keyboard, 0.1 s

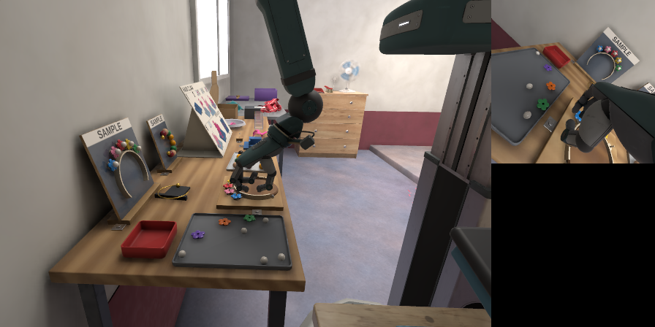R 20 283 579, 0 100 -2, -100 0 0, 8, tips 17 31 106, 18 63 108, 6 43 74. Base. Camera 327, 0 34 94, 100 -1 0

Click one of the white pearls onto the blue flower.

> d6 s15 q3
